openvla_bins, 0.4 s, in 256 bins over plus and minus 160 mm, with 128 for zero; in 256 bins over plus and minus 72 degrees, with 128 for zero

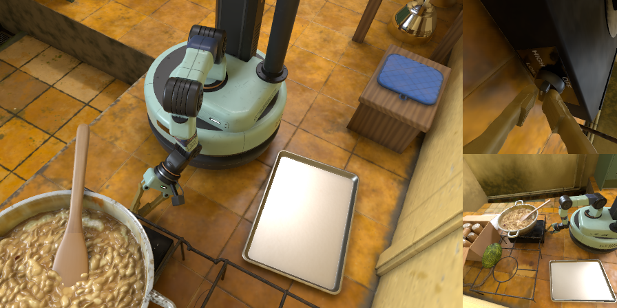R -247 151 924, -62 76 21, -67 -37 -64, 9. Camera 924, 8 -56 -82

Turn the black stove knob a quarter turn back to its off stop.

126 128 128 113 151 117 16
